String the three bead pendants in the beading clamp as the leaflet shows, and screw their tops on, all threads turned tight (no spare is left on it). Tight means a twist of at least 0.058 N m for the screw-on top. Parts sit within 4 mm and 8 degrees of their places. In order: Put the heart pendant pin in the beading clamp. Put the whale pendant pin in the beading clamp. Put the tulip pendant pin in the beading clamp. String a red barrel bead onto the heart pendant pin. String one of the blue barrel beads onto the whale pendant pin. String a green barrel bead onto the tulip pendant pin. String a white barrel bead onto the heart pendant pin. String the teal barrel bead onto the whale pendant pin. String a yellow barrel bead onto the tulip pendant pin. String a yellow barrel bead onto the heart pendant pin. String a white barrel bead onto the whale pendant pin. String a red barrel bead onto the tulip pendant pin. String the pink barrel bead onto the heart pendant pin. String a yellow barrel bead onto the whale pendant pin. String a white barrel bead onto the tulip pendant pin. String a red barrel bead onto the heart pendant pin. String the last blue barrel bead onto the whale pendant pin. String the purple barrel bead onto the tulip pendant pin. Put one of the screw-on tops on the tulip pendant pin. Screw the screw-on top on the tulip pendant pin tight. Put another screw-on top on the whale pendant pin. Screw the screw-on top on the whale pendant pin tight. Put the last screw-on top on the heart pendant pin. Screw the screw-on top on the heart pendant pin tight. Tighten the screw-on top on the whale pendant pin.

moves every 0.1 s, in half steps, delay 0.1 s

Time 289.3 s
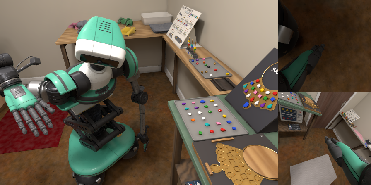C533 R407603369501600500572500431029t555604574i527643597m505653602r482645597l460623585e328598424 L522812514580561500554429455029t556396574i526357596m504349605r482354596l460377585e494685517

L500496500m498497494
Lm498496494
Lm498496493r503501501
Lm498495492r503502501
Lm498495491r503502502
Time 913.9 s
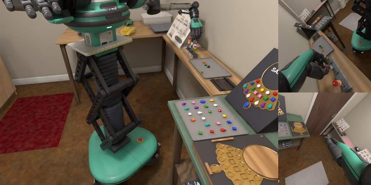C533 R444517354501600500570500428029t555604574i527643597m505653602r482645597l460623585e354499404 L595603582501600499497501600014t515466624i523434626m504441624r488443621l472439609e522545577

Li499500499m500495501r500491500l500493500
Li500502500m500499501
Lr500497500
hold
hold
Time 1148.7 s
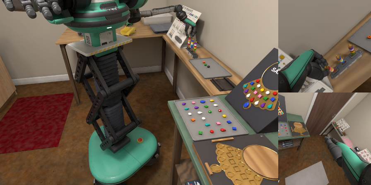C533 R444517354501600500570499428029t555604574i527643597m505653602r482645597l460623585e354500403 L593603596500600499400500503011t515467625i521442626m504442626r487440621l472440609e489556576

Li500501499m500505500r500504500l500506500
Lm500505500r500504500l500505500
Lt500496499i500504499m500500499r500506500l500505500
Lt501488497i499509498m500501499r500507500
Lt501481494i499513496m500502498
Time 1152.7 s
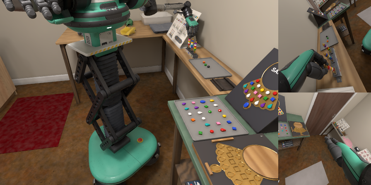C533 R444517354501600500570500428029t555604574i527643597m505653602r482645597l460623585e354500403 L593603596501600499462501593001t511462623i522442627m504450623r487451621l472449610e516546579

Lt503490497i498515494m500498501
Lt503492498i498512496
L500500503500502500500t501497499i499505499m500499500
L501500504t499500500i500501500
L501500504t499502500i500500499m500499500r500498500l500498500
Lt499502500i499499499m500498500r500497500l500497500
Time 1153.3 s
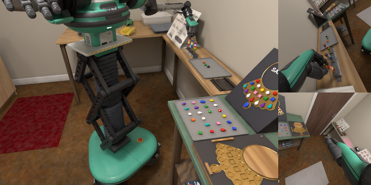C533 R444517354501600500570499428029t555604574i527643597m505653602r482645597l460623585e354500403 L593603597501600499463501593003t512463624i523439627m504450623r487451621l472449610e517546579

Lt500503500i499499499m500497500r500496500l500496500
Lt500505500i499496500m500492501r500494500l500494500
Lt502510501i499491499m500485502r500484501l501489500
Lt503508501i499494499r500486500l499487500
Li499498499r500491500l500490500
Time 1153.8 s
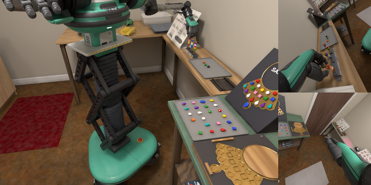C533 R444517354501600500570499428029t555604574i527643597m505653602r482645597l460623585e354500403 L593603597501600499463501593023t513472624i521432626m504436625r487436622l473437610e517546579

Lr500497500l500494500
Lt501500500
hold
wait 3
L503498497500486500500
L503498495500472500500
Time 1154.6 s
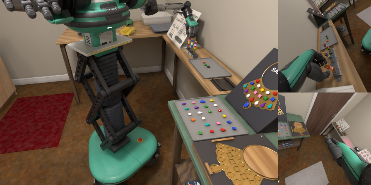C533 R444517354501600500570499428029t555604574i527643597m505653602r482645597l460623585e354500403 L593603597501600499462501593025t515473624i521433625m504434625r487433622l472431610e516547579

L500498497500454500500e448516508
L500500500500440500500
L498500501500432500500
L498500501500434500500
L500498500500448500500
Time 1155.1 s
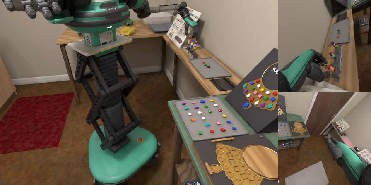C533 R444517354501600500570500428029t555604574i527643597m505653602r482645597l460623585e354499404 L593603597500600500422500562025t515473624i521433625m504434625r487433622l472431610e500552579

L502498499500464500500t500497500i500503500m500502500r500503500l500503500
L502500499499480498500t500494500i500505500m500504500r500506500l500506500
Li500505500m500504500
Lt500495500i500506500m500505500r500506500l500506500
Lt500495500i500506500m500505500r500506500l500506500
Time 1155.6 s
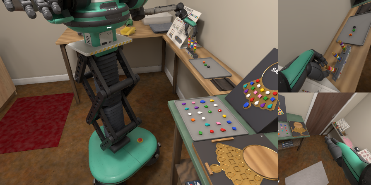C533 R444517354501600500570500428029t555604574i527643597m505653602r482645597l460623585e354499404 L594603597501600499409501542015t515468624i521438626m504437625r487439622l472436610e496553579

Li500506500m500505500r500506500l500506500
Lt500500499i500501500m500505500r500506500l500506500
Lt500501499m500505500r500506500l500506500
Li500500499m500505500
Lm500505500
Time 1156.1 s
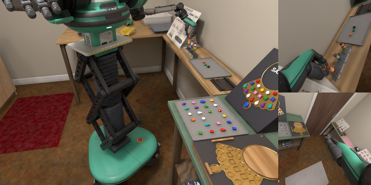C533 R444517354501600500570499428029t555604574i527643597m505653602r482645597l460623585e354499404 L594603597501600499410501543010t515467624i521441626m504445625r487448622l472446610e496553579

Lt501497500i500504499m500500499
Lt501490498i500507498m500500499
Lt502484495i499510497m500501498
Lt502483494i499510497
Li499512496m500503499r500501500l500501500
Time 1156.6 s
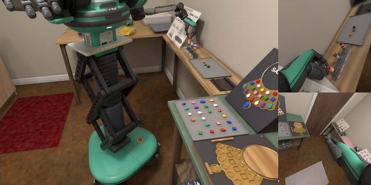C533 R444517354501600500570499428029t555604574i527643597m505653602r482645597l460623585e354499404 L594603597501600499410501543005t514464624i521441626m504448624r487449622l472447610e496553579

Lt502486496
Lt503487496i499514495
Li499515495
Lt503486495m500501500r500501500l500501500
hold
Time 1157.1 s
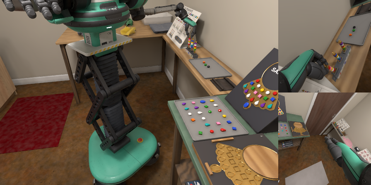C533 R444517354501600500570499428029t555604574i527643597m505653602r482645597l460623585e354499404 L594603597501600499410501543003t514463624i522441626m504450623r487450622l472448610e496553579

L498500501501506502500
L498500501501512502500
L500500500500514500500
L500500500500514500500
L500500500500520500500
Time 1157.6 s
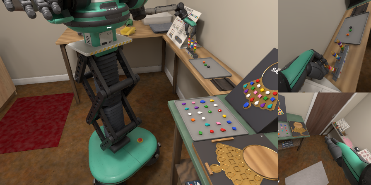C533 R444517354501600500570499428029t555604574i527643597m505653602r482645597l460623585e354499404 L593603597500600499414501551002t515463624i522441626m504451623r487451622l472449610e498553579

L500500503500528500500
L501500502500530500500
L500500500500530500500
L500500500501530502500
L501500502501530502500t501491497i498513495m500499500
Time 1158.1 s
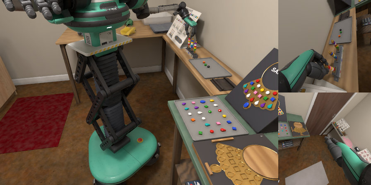C533 R444517354501600500570499428029t555604574i527643597m505653602r482645597l460623585e354499404 L593603597500600499431501572002t516463624i522441626m504451623r487451622l472449610e505550580

L503500500500530500500t500494498i498512496m500498501
L502500499500530500500t500495499i499511497
L500500500500530500500t500492498
L500500500500528500500t500490497m500501500
L502500499500522500500t500488496i499510496
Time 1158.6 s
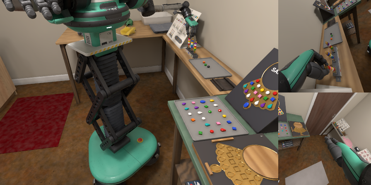C533 R444517354501600500570499428029t555604574i527643597m505653602r482645597l460623585e354499404 L594603597501600499454501589004t516465624i522442627m504449624r487451622l472449610e514547579

L502500499500514500500
L501500502500510500500i499511496
L501500502501510502500
L500498500501510502500t499489497i499512496
L500500500500510500500t499488496m500501499
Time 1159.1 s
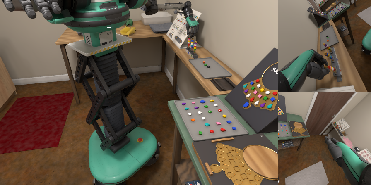C533 R444517354501600500570499428029t555604574i527643597m505653602r482645597l460623585e354499404 L594603597501600499464501593004t517464624i522441626m504450624r487451622l472449610e518545579

L500500500500512500500t499487496i499513495m500502499
L500500500500512500500t499485495i499514495
L502500499500508500500
Lt498485495i498515495m501503499r500501500l500501500
hold
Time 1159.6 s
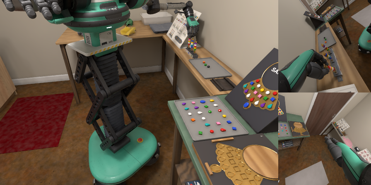C533 R444517354501600500570499428029t555604574i527643597m505653602r482645597l460623585e354499404 L594603596501600499471501596002t516463624i522442627m504451624r487451622l472449610e521544578

hold
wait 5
L497500500t498488496i499512495
Lt499496499i499505499m500501500
L497500500t500501500i500499500m500499500
Lt500501500i500499500m500498500r500498500l500498500
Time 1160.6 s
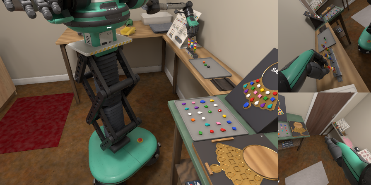C533 R444517354501600500570499428029t555604574i527643597m505653602r482645597l460623585e354499404 L594603596501600499471501596004t517464625i522440627m504451624r487452622l472450610e521544578

Lt500502500i500499500m500497500r500497500l500497500
Lt500502499i500498499m500497500r500496500l500496500
Lt500505499i499495499m500493500r500494500l500495500
Lt499509500i499489499m500486501r500485500l500485500
Lt499507500i499494499m500487501r500487500l500488500
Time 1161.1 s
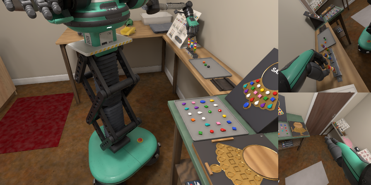C533 R444517354501600500570499428029t555604574i527643597m505653602r482645597l460623585e354499404 L593603596501600499471501596017t516470624i521434626m504442624r487444622l472442610e520544578

Lt499503500i500498499r501492499
Lt499500500r500495500l501495499
Lr500497500
Li500501500l500497500
hold
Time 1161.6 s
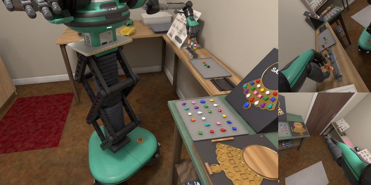C533 R444517354501600500570499428029t555604574i527643597m505653602r482645597l460623585e354499404 L594603596501600499471501596025t515473624i521433625m504434625r487433622l472431609e520544578

hold
L500482500
L500464500
L498456501
L499460498500498500500t500502500i500499500m500498500r500498500l500499500e488486510
L501476492500486500500
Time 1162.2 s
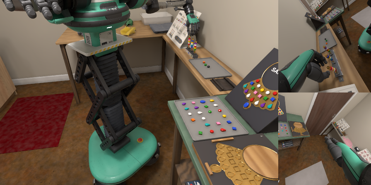C533 R444517354501600500570499428029t555604574i527643597m505653602r482645597l460623585e354499404 L593596596501600499471501596025t515473624i521433625m504434625r487433622l472430609e518542580

L501494483500474500500
L502502477500468500500
L503502476499466498500
L503500476499466498500
L503500476500466500500
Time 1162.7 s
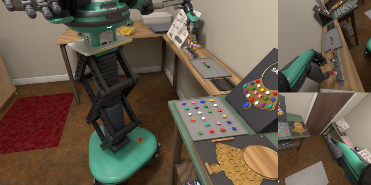C533 R444517354501600500570500428029t555604574i527643597m505653602r482645597l460623585e354499404 L594594592501600499447501585028t515475624i521432625m504432625r487431622l472430609e507548581

L502500475500466500500
L502500475499466498500
L503500476499468498500e470532484
L503500476499468498500
L503500479500470500500
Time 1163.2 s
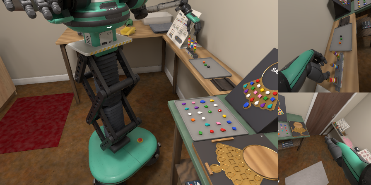C533 R444517354501600500570499428029t555604574i527643597m505653602r482645597l460623585e354499404 L595594585501600499423501564028t515475624i521432625m504432625r487431622l472430609e498554578

L501502483500478500500
L499502490500488500500
L500500497500494500500
hold
hold
